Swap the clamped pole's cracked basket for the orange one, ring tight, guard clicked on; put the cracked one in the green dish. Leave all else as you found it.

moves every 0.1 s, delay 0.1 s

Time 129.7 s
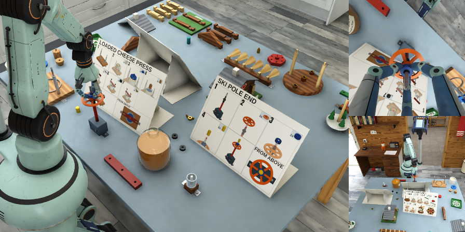C544 R415738529500600500425500566022t500481646i516509646m484510646e399611474

R500499500500549500500t500514493
R500499499500552500500t500516492i480490488m520486487
R500499499500554500500t500518490i477489486m522484485
R500499499500554500500t500520489i475488484m525482482
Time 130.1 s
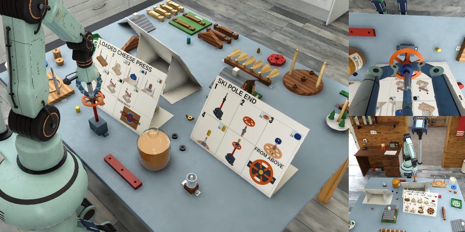C544 R415739529500600500483500599021t500482646i516508645m484511646e399611474

R500499499500553499500
R500499500500554499500m524482483
R500499500501554500500
R500498499501553500500
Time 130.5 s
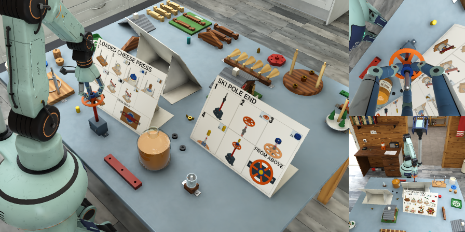C544 R415739529500600500561500580020t500482645i516508645m485510646e400611474

R500498499500554500500
R500499500500554500500
R499498500500554499500
R499498500500554499500t500514493i479494489m515484489
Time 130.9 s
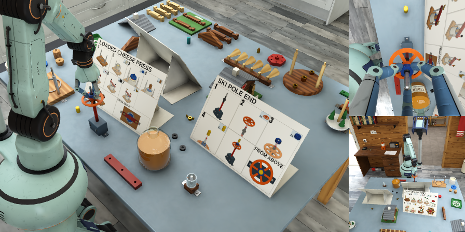C544 R415739529500600500599500512020t500482645i517507645m486511645e400611474

R500499500500553500500i477496489m513482489
R500498500500545500500t500516492i474497487m514478487
R500499500500534499500t500519490i471498484m516476484
R500499499500520499500t500519490i471500485m516473483
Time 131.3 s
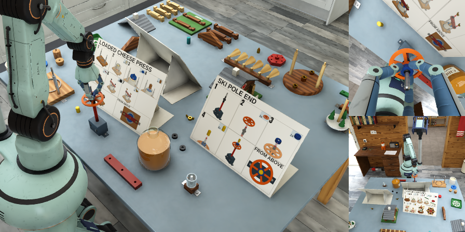C544 R415739529500600500580500440020t500482645i518502645m489515645e400611474

Ri471503486m515470483
Rt501519489i471505486m514469482
Rt501519489i471505486m514468482
Rt501515493i477502490m513475487
Rt500505498i493500498m505493497
Rt500499500i501500500m499500500
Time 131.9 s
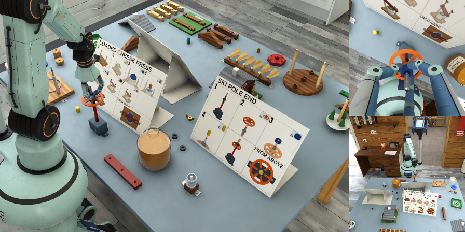C544 R415739529500600500569500427019t500482645i517501644m490516645e400611474

Rt500497500i502502500m497501500
Rt500495500i503504500m495502500
Rt500492501i507508501m489502501
Ri508510501m489498501
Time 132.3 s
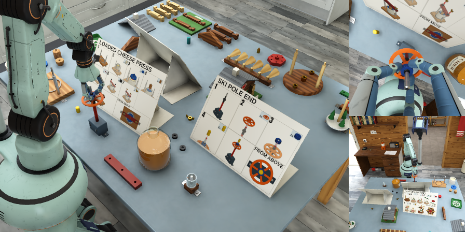C544 R415738529500600500569500427026t500479646i520501645m488518645e399611474

Ri503511501
Ri500507501m496497501
Rm498498501
R500498500
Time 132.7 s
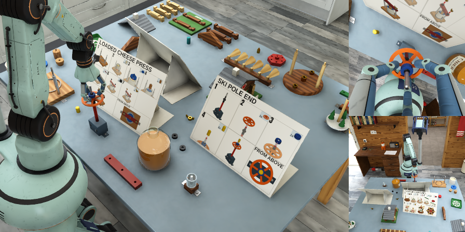C544 R415738529500600500569500427040t500472647i525513646m477516646e399611474

R500488500i499500500
R500478500500499500500
R499471499500496500500
R499468500500493500500
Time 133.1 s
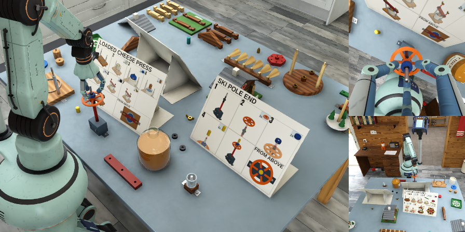C544 R415733529500600500569500428040t500472647i525514646m476514647e398610469

R498467503500490501500
R494470507499488501500
R484478517499486500500
R474488527500483500500
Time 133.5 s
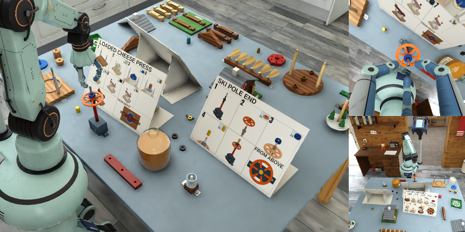C544 R413719530500600500579500438040t500472647i524514646m476514647e395609460

R467495535500481500500
R463501538500479500500
R464512537500478501500
R467524534500478501500
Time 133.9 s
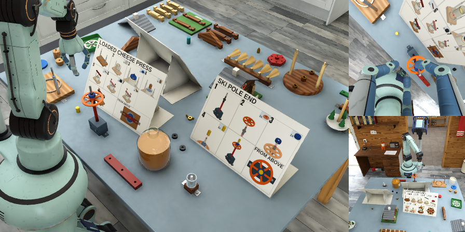C544 R400716543501600500593499463040t500472647i524514646m476514647e397610469

R474537526500479501500
R481548519501478501500
R489553511501478501500
R495555506501479501500
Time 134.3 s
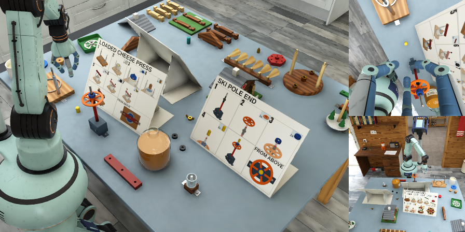C544 R388731555501600499600499495040t500472647i524514646m476514647e395615488

R498556502501479501500
R499557500501479501500
R500553499500484501500
R500546500500490500500
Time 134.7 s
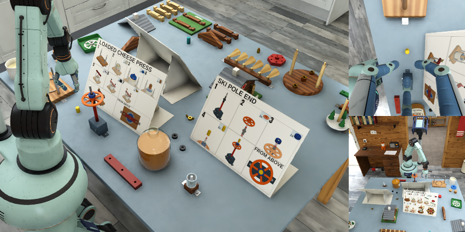C544 R386755557500600500596500527040t500472647i524514646m476514647e394623506

R500535500501495500500
R500522499
R501511499
hold
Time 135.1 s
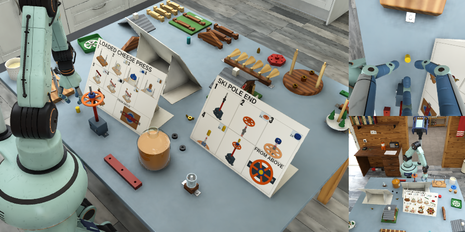C544 R386770557500600500593500536040t500472647i524514646m476514647e394632517

hold
hold
hold
R500511501
R500522502
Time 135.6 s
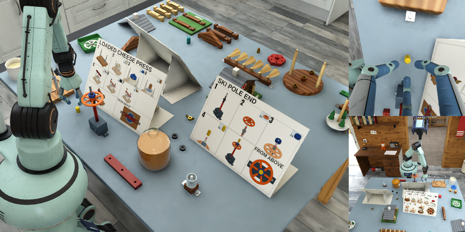C544 R386771557500600500593500536040t500472647i524514646m476514647e394632518

R500525502
R500524501
R500519500
R500513499
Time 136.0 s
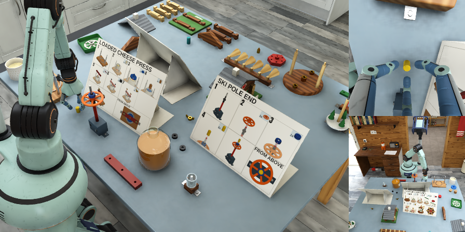C544 R386781558500600500593500536040t500472647i524514646m476514647e394639525

R500506500
R500502500
hold
hold
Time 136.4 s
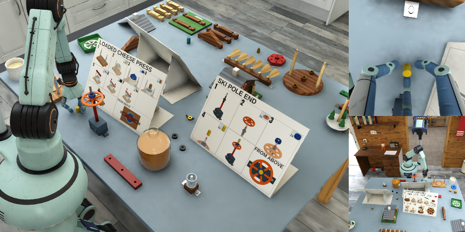C544 R386785557500600500593500536040t500472647i524514646m476514647e394642527

Rt500506500i495497500m506496500
Rt500512500i490494500m511493500
Rt500512500i490494500m511493500
Rt500502499i497499499m503498498
Rt500506497i492496496m509495495
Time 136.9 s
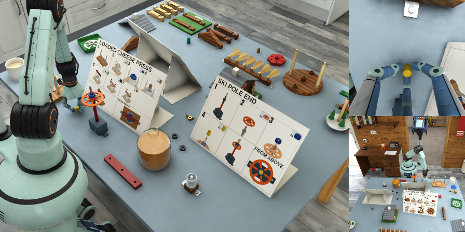C544 R386785557500600500593500536018t500483647i516509647m485508647e394642527

Rt500503499i497499499m504498499
Rt500508498i492495497m509495497
Rt500511496i487492494m513492494
R500499500t500512494i484491491m515491490
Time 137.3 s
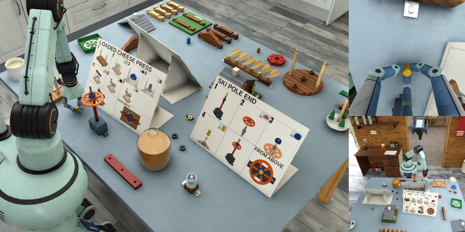C544 R386785557500600500593500536013t500485646i514508646m489507646e394642527

R500492500t500512494m515491491
R500482500
R500470500
R500459500m514491491
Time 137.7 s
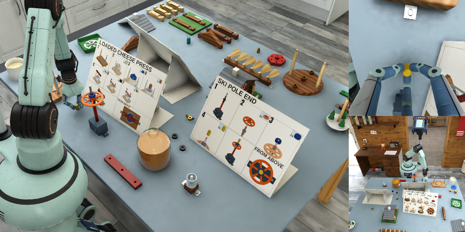C544 R386779557500600500593500536012t500486646i513507645m489507645e394639525

R500452500500498500500
R500448500500497500500
R500447501499496500500
R500446501499496500500
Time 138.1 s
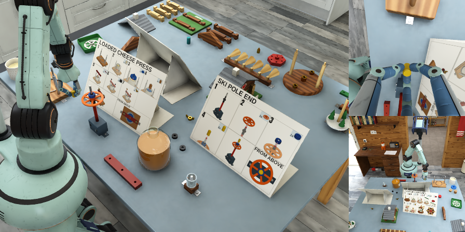C544 R386758557500600501592500539012t500486646i513507645m489507645e394626510

R501446500499496500500
R502447498499495500500
R505447496499495500500
R508449492499496500500
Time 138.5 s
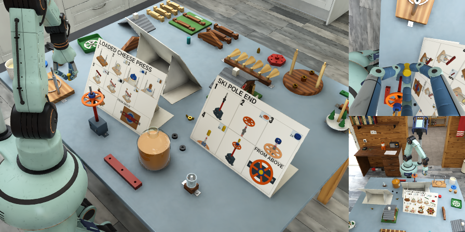C544 R387734557500600501589500545012t500486646i513507645m489507645e395617493

R514452486499496500500
R520456480500496500500
R528470472500496500500
R534484465499496499500
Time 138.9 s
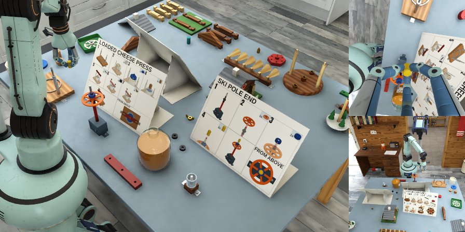C544 R394714549499600501586500551012t500486646i513507645m489507645e396611476

R536496462498496499500
R536503463499496500500
R531509468499497500500
R524514475i485493492
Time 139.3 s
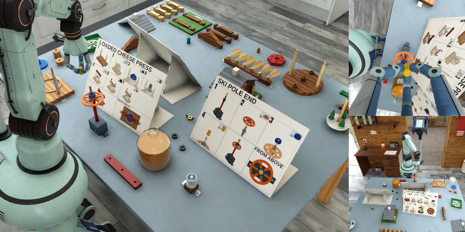C544 R409713534499600501583500556012t500486646i513507645m489507645e395609460

R514516486
R506514494
R503509498
hold
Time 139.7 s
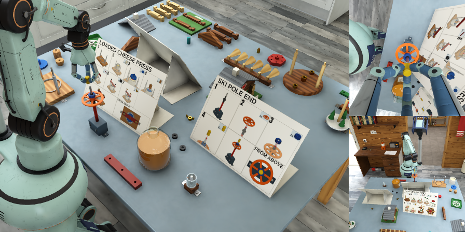C544 R414719528499600500583501556012t500486646i513507645m489507645e395609459

hold
hold
hold
R501505500t500517491i478489486m521487485
R501510500t500519489i476488484m523486483
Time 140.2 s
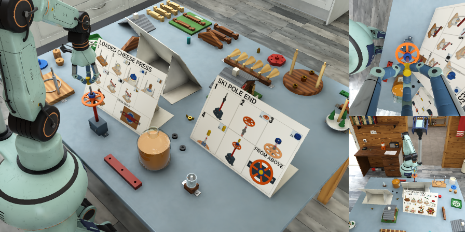C544 R415720528500600500583500556012t500486646i513507645m489507645e395609460

R501512501
R500512501i476487484m524486482
R500513500
R500512499
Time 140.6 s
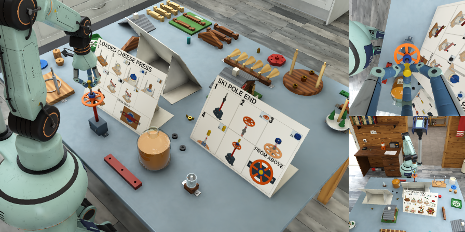C544 R415725529500600500583500556011t500486645i512508645m489506645e396609463

R500510500
R500508500
R500507500
R500509500
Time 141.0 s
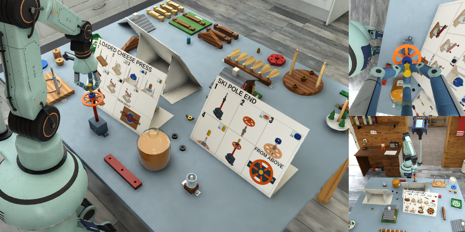C544 R415728529500600500583500556011t500486645i512508645m489506645e397610466

hold
hold
R500504500i477486484m523487484
R500502500
R500501500
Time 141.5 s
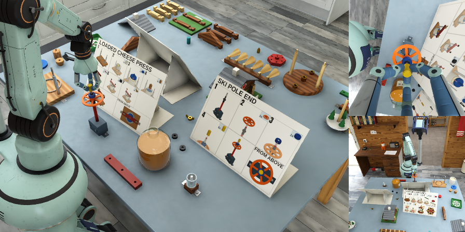C544 R415729529500600500583500556011t500486645i512507645m489506645e397610466

R500501500
R500501500
hold
hold
R500499500
R500498500
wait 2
Rt500510495i487493493m513493493
Rt500500499i499500500m501500500
Rt500498500i502501500m498501500
Rt500496500i503502500m497502500
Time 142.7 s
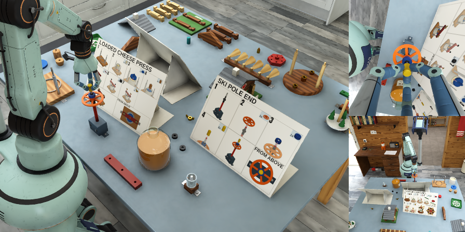C544 R415728529500600500583500556013t500485646i513508646m489507646e397610466

Rt500490500i509505500m490506500
Rt500488500i510506500m488507500
Rt500492501i508504501m491505501
hold
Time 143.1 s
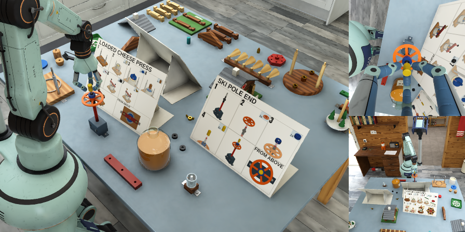C544 R415728529500600500583500556031t500475646i520512646m481511646e397610466

hold
hold
R500494500
R500483500
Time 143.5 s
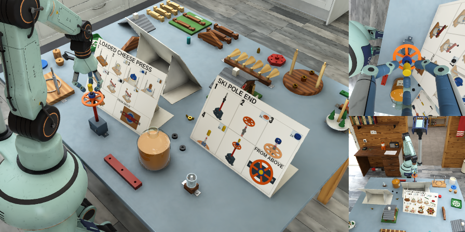C544 R415728529500600500583500556039t500472647i524514647m476514647e397610466

R500474500
R500470499
R500468500
R500467500
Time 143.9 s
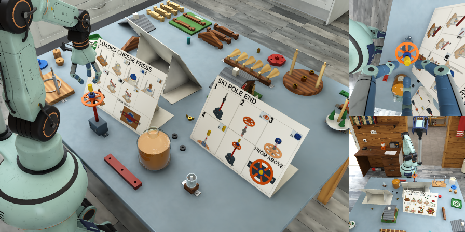C544 R415716528500600500583500556039t500472647i524514647m476514647e394609459

R500471500
R500477500
R500485500
R500494500
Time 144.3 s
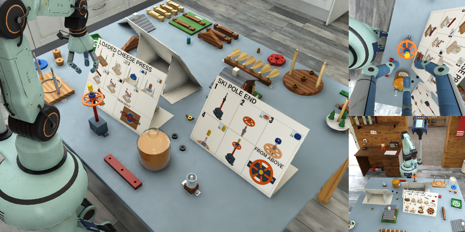C544 R415704528500600500583500556039t500472647i524514647m476514647e392609452

hold
hold
hold
hold
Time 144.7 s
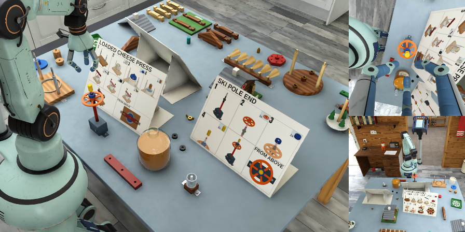C544 R415704528500600500583500556039t500472647i524514647m476514647e392609452

hold
hold
hold
hold
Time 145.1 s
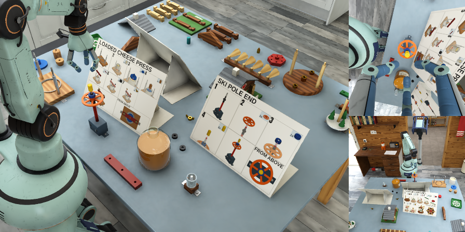C544 R415704528500600500583500556039t500472647i524514647m476514647e392609452

done
